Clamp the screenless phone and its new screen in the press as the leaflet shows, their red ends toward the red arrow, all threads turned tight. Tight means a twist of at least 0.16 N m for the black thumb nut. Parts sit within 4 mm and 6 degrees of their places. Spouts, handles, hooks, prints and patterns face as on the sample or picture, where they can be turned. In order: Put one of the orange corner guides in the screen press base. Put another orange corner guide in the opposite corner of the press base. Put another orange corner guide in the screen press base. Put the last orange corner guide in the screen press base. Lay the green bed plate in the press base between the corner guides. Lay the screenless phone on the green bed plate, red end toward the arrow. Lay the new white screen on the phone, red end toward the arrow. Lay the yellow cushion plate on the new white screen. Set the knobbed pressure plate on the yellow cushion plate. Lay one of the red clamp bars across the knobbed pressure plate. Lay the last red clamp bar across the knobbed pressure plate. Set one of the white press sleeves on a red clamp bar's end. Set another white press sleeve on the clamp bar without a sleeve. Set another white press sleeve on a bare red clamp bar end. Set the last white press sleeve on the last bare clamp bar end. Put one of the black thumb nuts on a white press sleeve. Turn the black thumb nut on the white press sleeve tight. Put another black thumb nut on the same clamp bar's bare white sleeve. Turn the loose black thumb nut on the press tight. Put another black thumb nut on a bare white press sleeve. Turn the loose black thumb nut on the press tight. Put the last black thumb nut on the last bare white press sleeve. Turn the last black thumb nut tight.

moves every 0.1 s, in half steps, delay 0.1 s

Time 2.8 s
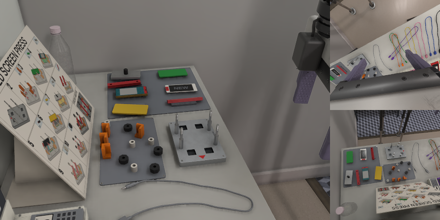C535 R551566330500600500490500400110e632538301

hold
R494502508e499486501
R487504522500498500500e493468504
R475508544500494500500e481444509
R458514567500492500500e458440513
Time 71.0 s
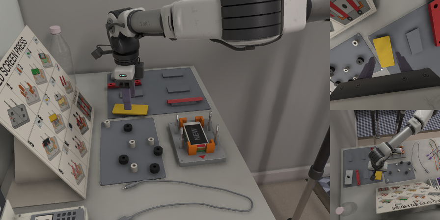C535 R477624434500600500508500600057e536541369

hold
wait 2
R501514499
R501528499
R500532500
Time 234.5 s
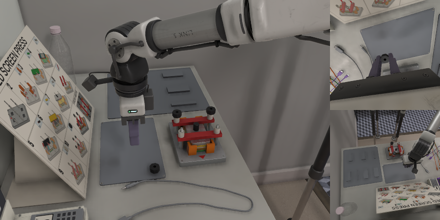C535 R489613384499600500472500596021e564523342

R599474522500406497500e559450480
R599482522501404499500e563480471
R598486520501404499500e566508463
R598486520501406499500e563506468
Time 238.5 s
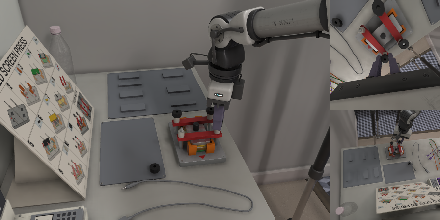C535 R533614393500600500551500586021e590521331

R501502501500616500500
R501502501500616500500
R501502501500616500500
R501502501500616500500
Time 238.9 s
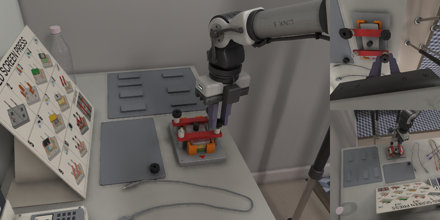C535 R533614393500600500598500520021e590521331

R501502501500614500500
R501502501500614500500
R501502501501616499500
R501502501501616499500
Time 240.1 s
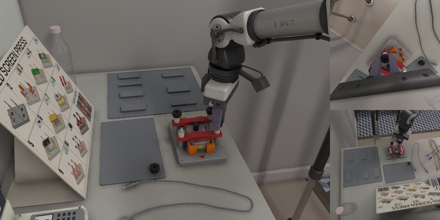C535 R533614394500600500450500413030e590522331

R500500500500492500500
R500500500500456500500
R500500500500418500500
R500500500500398500500
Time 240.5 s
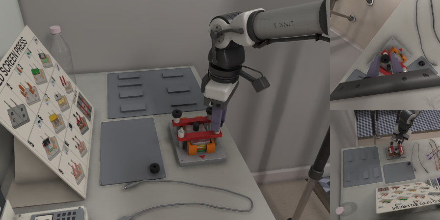C535 R533615394500600500469500405030e590522331

R500500500500392500500
R500500500500392500500
R500500500500392500500
R500500500500392500500
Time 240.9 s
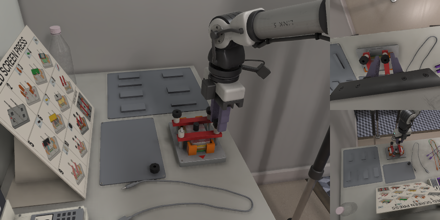C535 R533615394500600500545500411030e590521331

R500500500500394500500e500508497
R500500500500394500500
R500500500500392500500
R500500500500392500500
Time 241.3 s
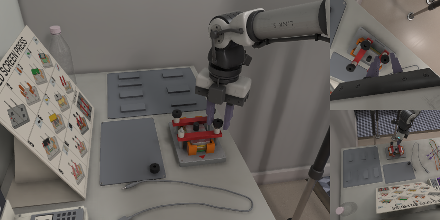C535 R534615394500600500595500469030e590522331

R500500500500394500500
R500500500500394500500
R500500500500392500500
R500500500500392500500
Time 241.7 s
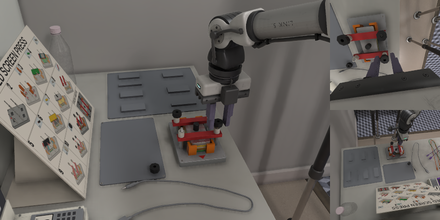C535 R533615394500600500589500545030e590521331

R500500500500392500500
R500500500500394500500
R500500500500394500500
R500500500500392500500
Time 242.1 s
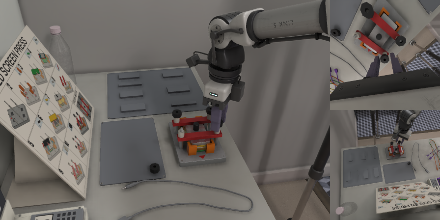C535 R533615394500600501532500595030e590521331

R500500500500392500500
R500500500500392500500
R500500500500394500500
R500500500499394499500
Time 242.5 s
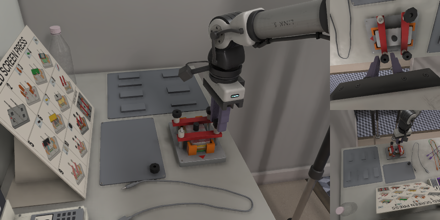C535 R533615394500600501455499589030e590520331

R500500500499392499500e497504500
R500500500500392500500
R500498500500392500500
R500498500500394500500
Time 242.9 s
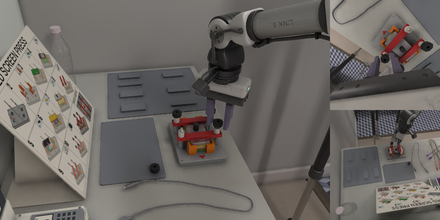C535 R533615394500600501405500531030e590520331

R500500500500400500500
R500502500500436500500
R500500500
hold
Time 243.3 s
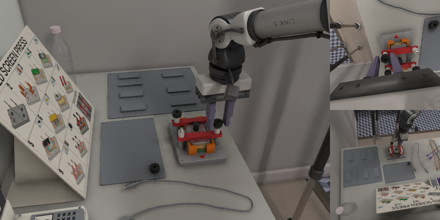C535 R533614394500600501403500474030e590520331

R500500500499500499485
hold
R500500500500500500500
hold
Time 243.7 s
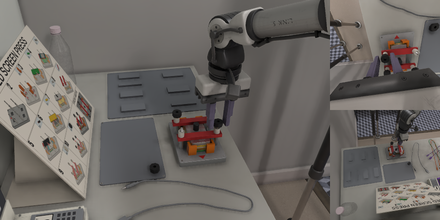C535 R533614394500600500403500474026e589520331

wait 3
R500500500500500500490
hold
hold
R500500500500546500500
R500500500500594500500
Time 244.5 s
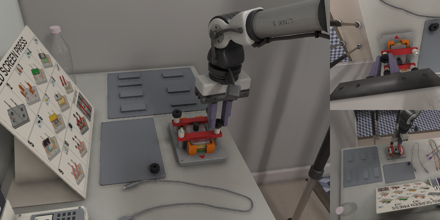C535 R533614394500600500403500477021e589520331

R500500500500614500500
R500500500501614501500
R500500500501614501500
R500500500500614500500
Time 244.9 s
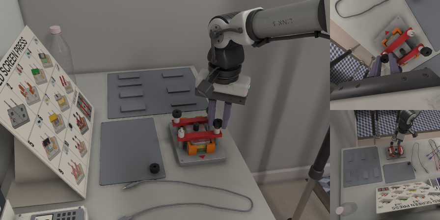C535 R533614394500600500417500556021e589520331

R500500500500614500500
R500500500500614500500e503508497
R500500500501614501500
R499500501501614501500
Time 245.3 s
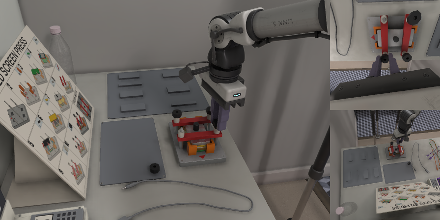C535 R533615393500600500485500599021e590521331

R499500501500614500500
R499500501500614500500
R499500501500616500500
R499500501500616500500
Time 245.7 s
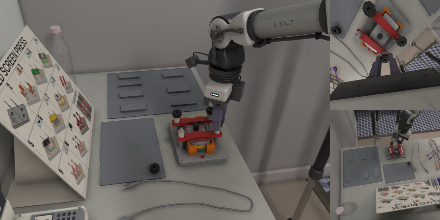C535 R533615393500600500563500577021e590521331

R500500503501614499500
R500500503501614499500
R500500503500614500500
R500500503500614500500
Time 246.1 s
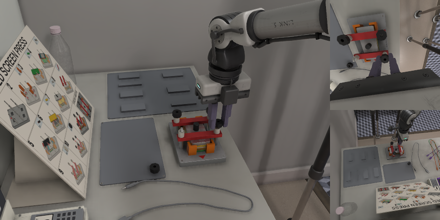C535 R533615393500600500600500504021e590521331

R500500503501614499500
R501500501501616499500
R501500501500616500500
R501500501500614500500
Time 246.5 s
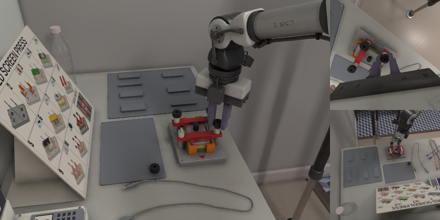C535 R533615393499600500570501428021e590521331

R501500501500614500500
R501500501500614500500
R501500501499614499500e499504499
R501500501499606499510
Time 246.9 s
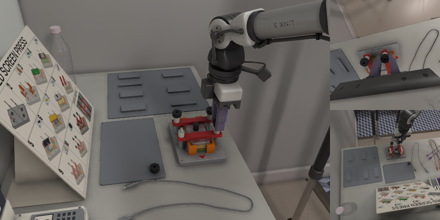C535 R533615393499600500494500400021e590521331

R501500501500568500509
R501500501500526500500
hold
hold
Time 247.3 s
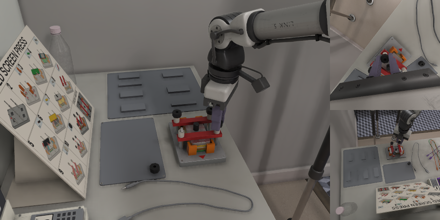C535 R533615394500600500455500411028e590522331

hold
R499500499500492500500
R500500500500456500500
R500500500500418500500
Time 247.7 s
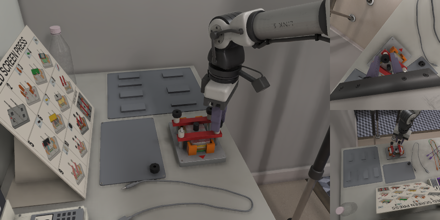C535 R533615394500600500460500408030e590522331

R500500500500398500500
R500500500500392500500
R500500500500392500500
R500500500500394500500
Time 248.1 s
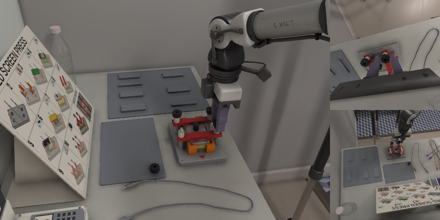C535 R533615394500600500532500405030e590521331

R500500500500394500500e500506497
R500500500500392500500
R500500500500392500500
R500500500500392500500
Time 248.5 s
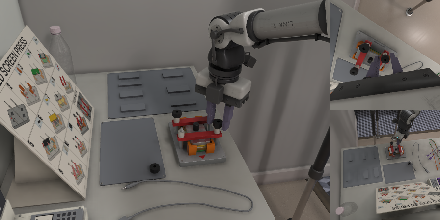C535 R533615394500600500590500456030e590522331

R500500500500392500500
R500500500500394500500
R500500500500394500500
R500500500500392500500
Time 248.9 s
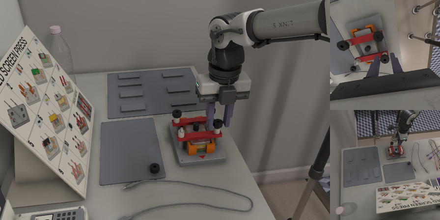C535 R533615394500600500595500532030e589521331

R500500500500392500500
R500500500500394500500
R500500500500394500500
R500500500500392500500
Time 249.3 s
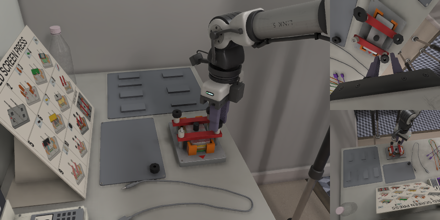C535 R533615394500600500545500590030e589521331

R500500500500392500500
R500500500500392500500e501504499
R500500500500392500500
R500500500500394500500
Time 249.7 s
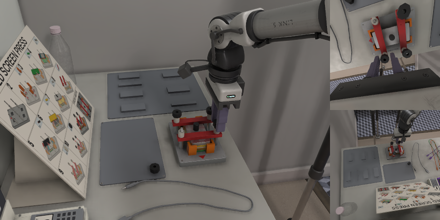C535 R533615394500600501468499595030e590521331

R500500500500394500500
R500500500500392500500
R500500500499392499500
R500500500499394499500
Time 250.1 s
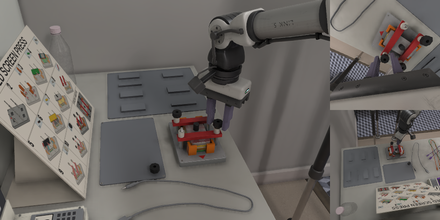C535 R533615394500600501410499544030e589520331

R500500500500394500500
R500500500500400500500e503504497
R501500499500436500500
R500500500500476500500
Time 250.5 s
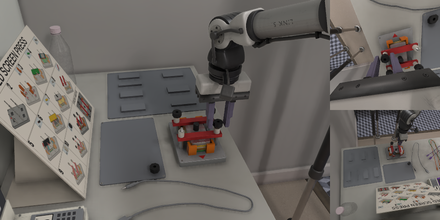C535 R533615394500600501404500473030e590521331

R500500500500496500500
R500500500500500500485
hold
hold
hold
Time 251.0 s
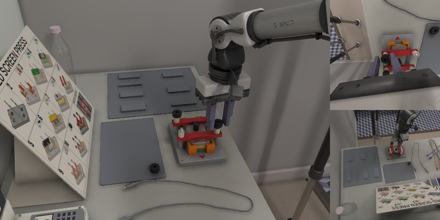C535 R533615394500600501405500469030e590521331

hold
hold
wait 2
R500500500500546500490
R500500500500594500500
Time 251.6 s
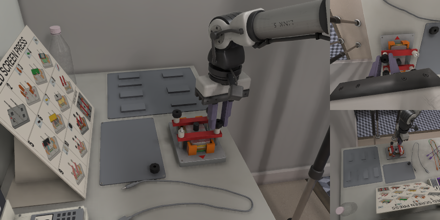C535 R533615393500600500404500472021e590521331

R500500500500612500500
R500500500500614500500
R500500500500614500500
R500500500500614500500
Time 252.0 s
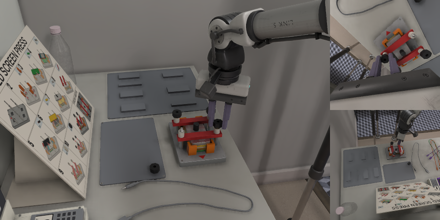C535 R533615393500600500414500551021e589521331

R500500500500614500500
R500500500500614500500
R500500500500614500500
R500500500500616500500
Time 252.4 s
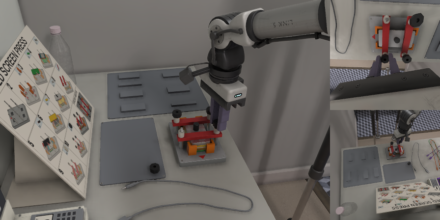C535 R533615393500600500479500598021e589520331

R500500500500616500500
R500500500500614500500e503508497
R500500500500614500500
R501500501500614500500
